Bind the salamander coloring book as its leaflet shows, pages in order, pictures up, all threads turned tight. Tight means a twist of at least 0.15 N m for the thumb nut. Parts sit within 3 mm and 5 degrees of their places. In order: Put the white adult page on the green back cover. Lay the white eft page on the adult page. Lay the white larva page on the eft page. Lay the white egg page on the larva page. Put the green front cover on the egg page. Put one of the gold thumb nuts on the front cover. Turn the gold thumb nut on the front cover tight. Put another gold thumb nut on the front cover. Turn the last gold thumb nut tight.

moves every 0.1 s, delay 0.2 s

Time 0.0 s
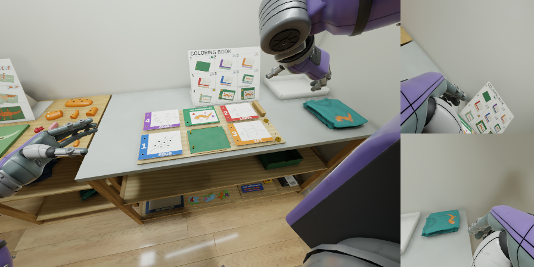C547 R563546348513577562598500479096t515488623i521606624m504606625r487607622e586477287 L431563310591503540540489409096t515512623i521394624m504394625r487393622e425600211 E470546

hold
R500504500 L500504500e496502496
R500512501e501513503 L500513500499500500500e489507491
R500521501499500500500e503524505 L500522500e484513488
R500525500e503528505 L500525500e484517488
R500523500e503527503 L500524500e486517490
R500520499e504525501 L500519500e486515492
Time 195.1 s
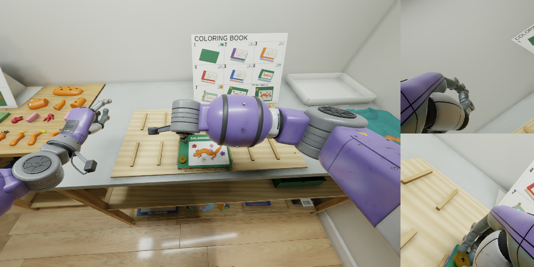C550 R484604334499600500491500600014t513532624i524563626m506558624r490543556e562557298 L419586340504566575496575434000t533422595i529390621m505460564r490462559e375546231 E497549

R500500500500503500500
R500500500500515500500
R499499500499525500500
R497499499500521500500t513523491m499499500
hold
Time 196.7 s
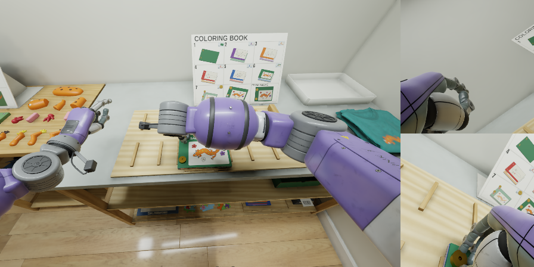C550 R485605334500600500518500598010t513533624i523563626m505552621r490543556e556559298 L419586340504566575496575434000t533422595i529390621m505460564r490462559e374546231 E497549

Rt502498500i500502500m500506502
Rt502497500i500504500m500508502
Rt502496500i500502500m501512503r500498504
Rt502497500m501514503r500497506
R500500500t501499500m501506501r500497507
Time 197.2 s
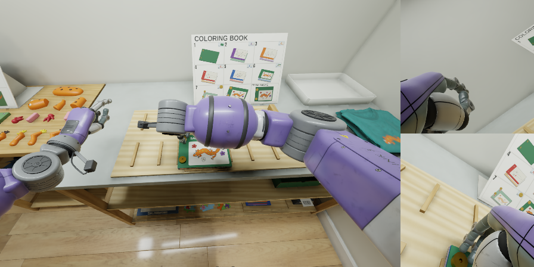C550 R484604334500600500516500599018t513528624i523566626m505556622r490543556e556559298 L419586340504566575496575434000t533422595i529390621m505460564r490462559e374546231 E497549

Rm500501501r500499506
Ri501500499
hold
Rr500500501
R501500500
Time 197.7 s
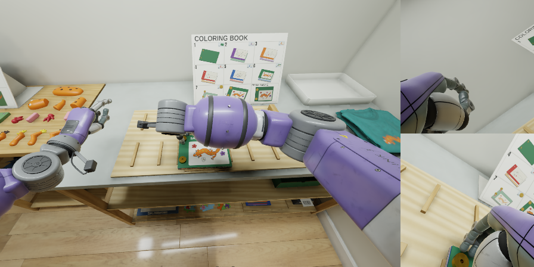C550 R484604335500600500516500599026t515526624i523567625m506567626r490540565e555559298 L419586340504566575496575434000t533422595i529390621m505460564r490462559e375546231 E497549

hold
hold
R500501500
hold
R500499500t500495501i500505501m500506500
R500497500t500494501i500506501
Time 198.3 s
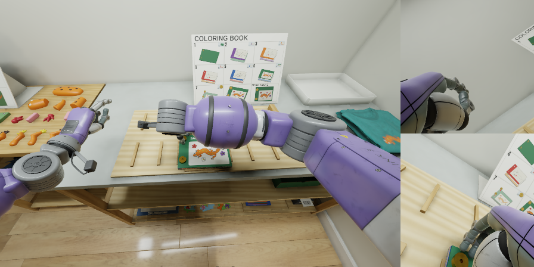C550 R484604335500600500516500599026t515526624i524567625m506567626r490540566e556559298 L419586340504566575496575434000t533422595i529390621m505460564r490462559e375546231 E497549

R500494500i500505500
R500491500
R503487500
R508483501
R517479501501499500500
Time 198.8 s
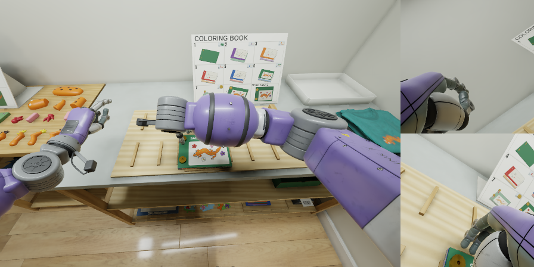C550 R484602334500600500516500599037t514521625i524573625m506573626r490540566e556558299 L419586340504566575496575434000t533422595i529390621m505460564r490462559e375546231 E497549

R528477501505498500500
R538476500512496500500e544488494
R548479500520493500500e557489486
R552483499524492500500e564491477
R556485499526491500500e569493466
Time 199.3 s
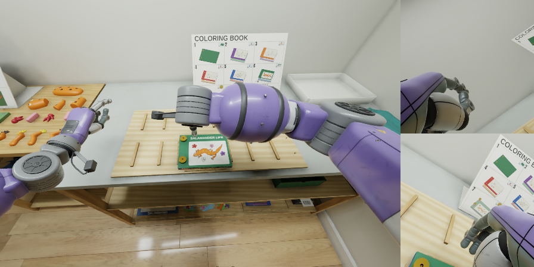C550 R495591335499600509513492599038t514520625i524573625m506573626r490540566e567554298 L419586340504566575496575434000t533422595i529390621m505460564r490462559e375546231 E497549

R557486499526491500500e569492457
R556488499526491500500e565492448
R553489499525492500500e557492443
R548490499522492500500e547489444
R540492500518493500500
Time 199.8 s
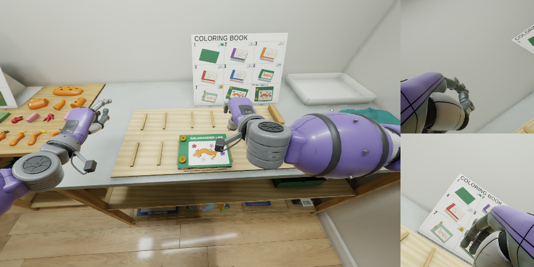C550 R525582336494584554498445584038t514520625i524573625m506573626r490540566e601549279 L419586340504566575496575434000t533422595i529390621m505460564r490462559e374546231 E497549

R531494500515495500500
R521497500510497500500
R511499501
R504499501
R500500500500500500500
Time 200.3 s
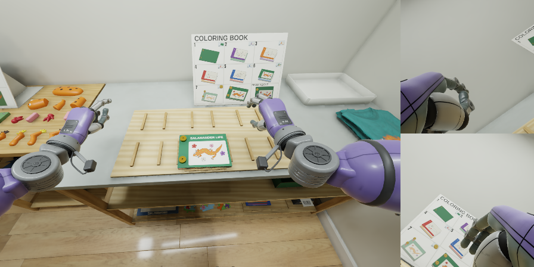C550 R542577336489567574490426566038t514520625i524573625m506573626r490540566e617544257 L419586340504566575496575434000t533422595i529390621m505460564r490462559e374546231 E497549

hold
hold
hold
hold
hold
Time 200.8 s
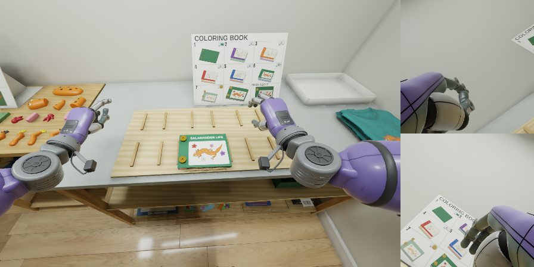C550 R542577336488567574490425566038t514520625i524573625m506573626r490540566e617544256 L419586340504566575496575434000t533422595i529390621m505460564r490462559e374546231 E497549

hold
hold
hold
hold
hold
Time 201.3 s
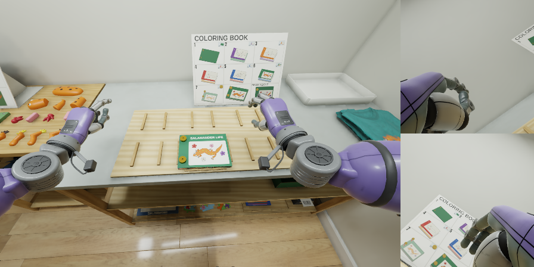C550 R542577336489567574490425566038t514520625i524573625m506573626r490540566e617544256 L419586340504566575496575434000t533422595i529390621m505460564r490462559e374546231 E497549

done
